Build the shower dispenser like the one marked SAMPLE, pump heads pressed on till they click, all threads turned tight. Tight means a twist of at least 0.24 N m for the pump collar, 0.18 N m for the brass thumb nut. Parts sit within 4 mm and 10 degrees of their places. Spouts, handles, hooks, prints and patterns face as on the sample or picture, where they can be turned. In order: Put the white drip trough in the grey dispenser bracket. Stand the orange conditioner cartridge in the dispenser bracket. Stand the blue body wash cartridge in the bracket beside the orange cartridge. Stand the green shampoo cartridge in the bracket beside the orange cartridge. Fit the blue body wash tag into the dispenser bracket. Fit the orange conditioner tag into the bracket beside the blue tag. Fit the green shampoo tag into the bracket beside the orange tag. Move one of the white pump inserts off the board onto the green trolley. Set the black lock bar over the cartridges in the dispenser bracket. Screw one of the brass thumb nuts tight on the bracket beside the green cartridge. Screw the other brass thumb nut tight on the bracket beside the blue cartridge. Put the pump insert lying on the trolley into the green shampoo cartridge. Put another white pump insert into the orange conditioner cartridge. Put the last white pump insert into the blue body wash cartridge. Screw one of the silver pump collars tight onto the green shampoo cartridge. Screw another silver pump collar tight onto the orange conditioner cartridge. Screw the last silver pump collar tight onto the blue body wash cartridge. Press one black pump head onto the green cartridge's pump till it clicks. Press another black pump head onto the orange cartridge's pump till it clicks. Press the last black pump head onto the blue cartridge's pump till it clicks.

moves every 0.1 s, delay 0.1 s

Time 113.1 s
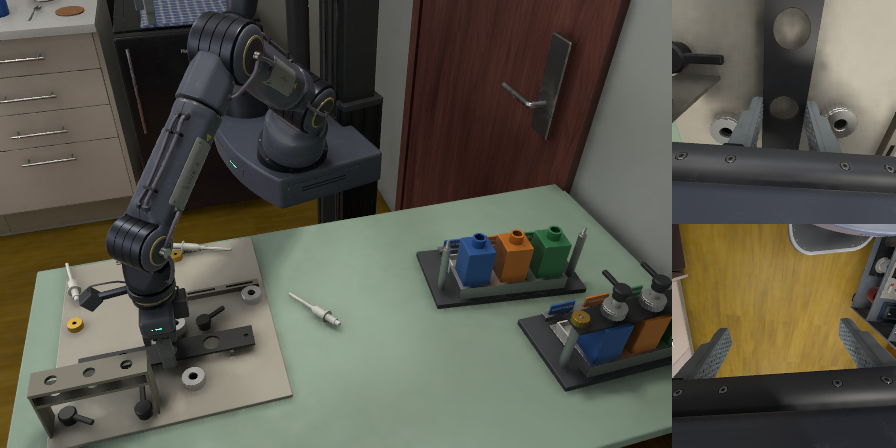C538 R385622605500600500547500412110e455556639 L433690402501600499474501597040e460583458

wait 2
L501491501
L503483501
L512475504
L522471508
L533467511
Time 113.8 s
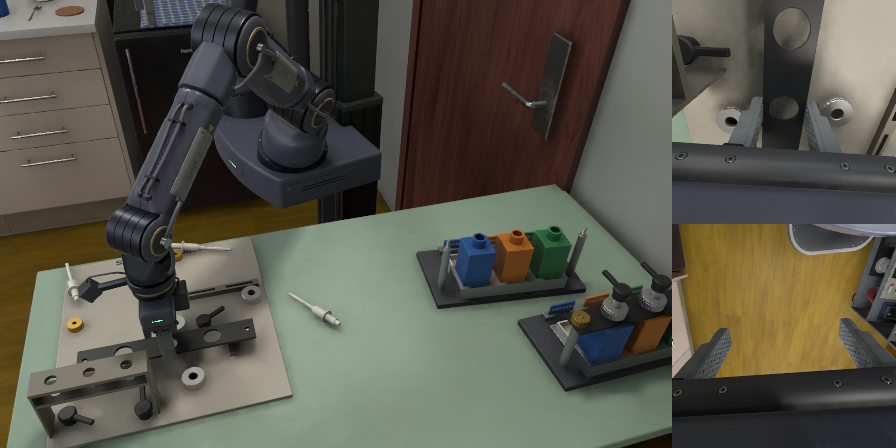C538 R385622605500600500547500412110e455556639 L436683403501600499474501597040e465577462

L542467513501501500500
L547471515
L549477516501501500500
L552482516500501500500
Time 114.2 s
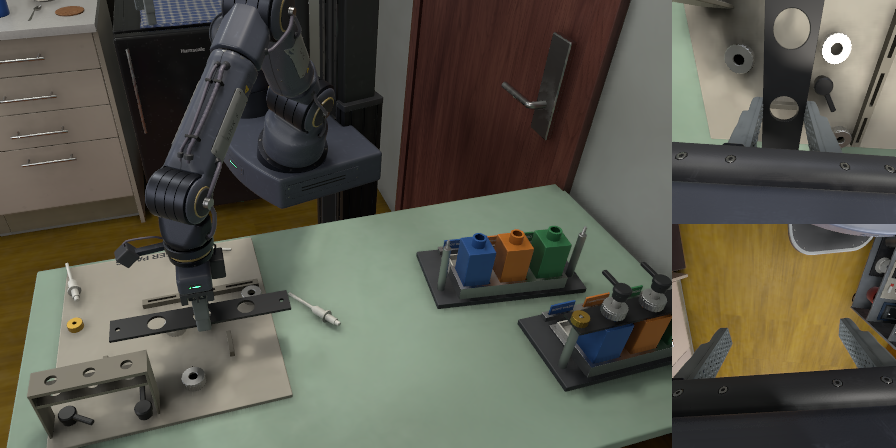C538 R385622605500600500547500412110e455556639 L454671408500600499475501597040e477567471

L553485516500501500500
L552488517
L552490517501501499500
L554490517
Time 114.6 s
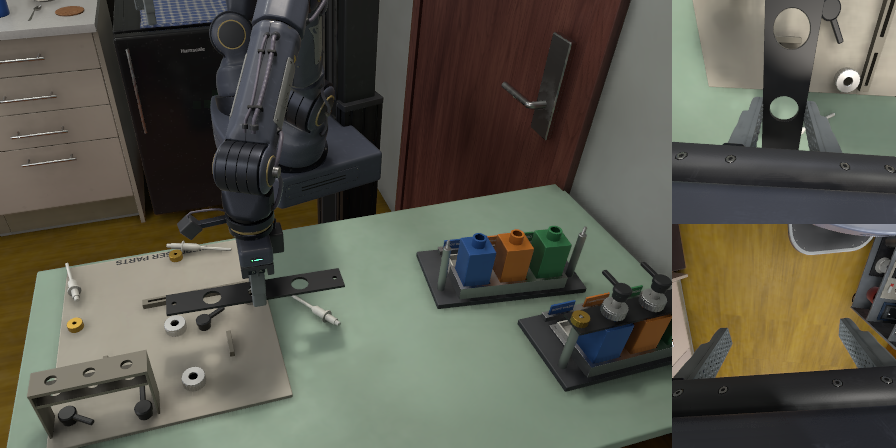C538 R385622605500600500547500412110e455556639 L473665414500600499476501597040e485562477

L554490517500502500500
L554490517
L553490517
L553490517
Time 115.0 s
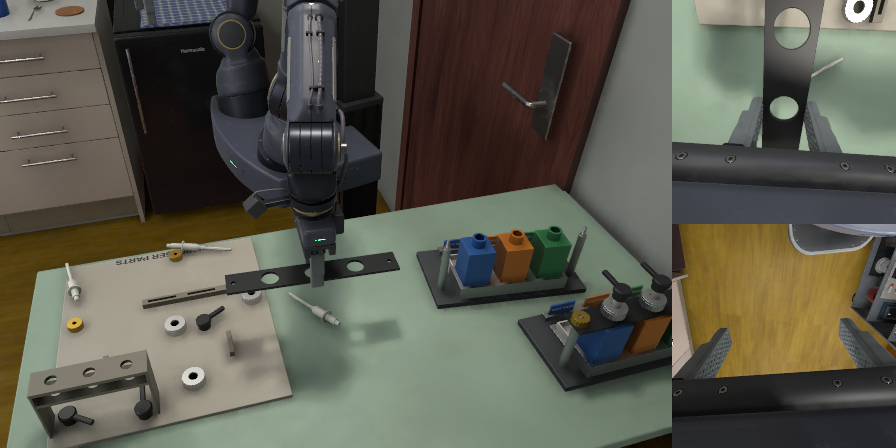C538 R385622605500600500547500412110e455556639 L495662421500600499479501598040e492558485

L553491517500501499500
L552491516501502500500
L553490516
L555490517500501499500
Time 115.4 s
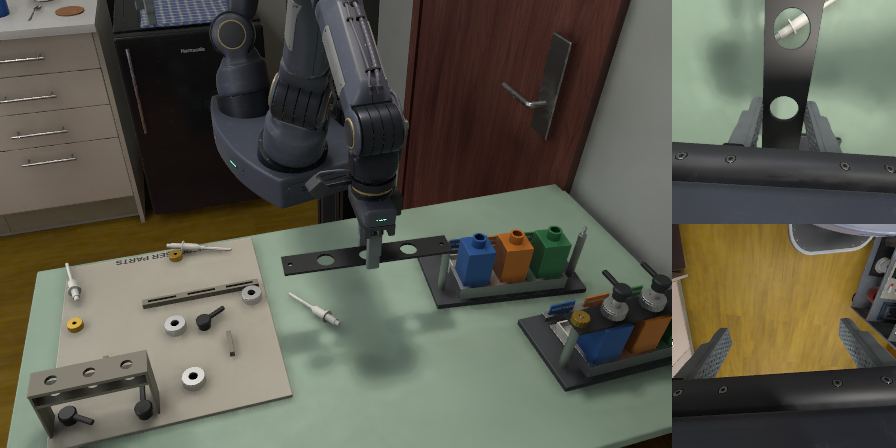C538 R385622605500600500547500412110e455556639 L520657428500600500480500598040e496557489

L554491517500501499500
L552491517
L552491516500501500500
L552492516500502500500
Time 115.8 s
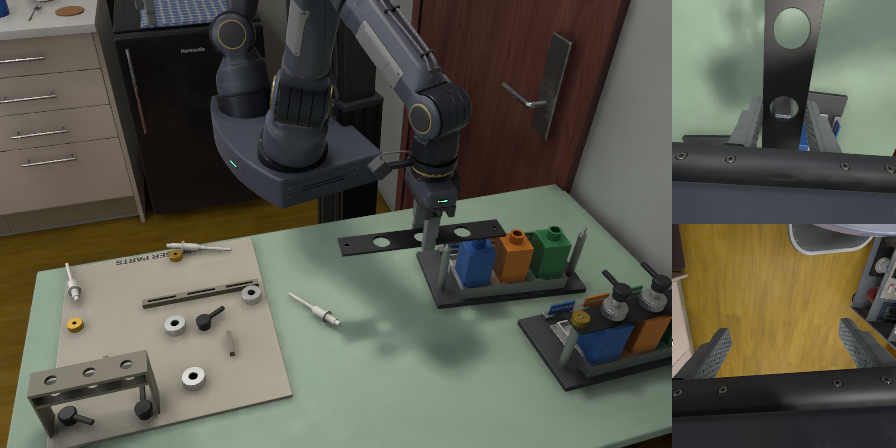C538 R385622605500600500547500412110e455556639 L543654435500600500481500598040e497558486

L554493517e513513482
L554497517500501499500
L554502517500501499500
L550510516
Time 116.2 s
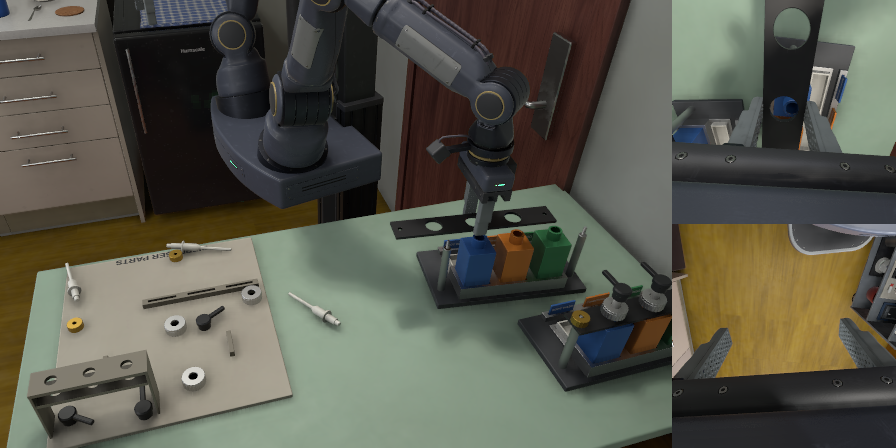C538 R385622605500600500547500412110e455557639 L565652442500600500483500599040e504565477

L544516514500501500500
L530519510
L517517506
L505509502
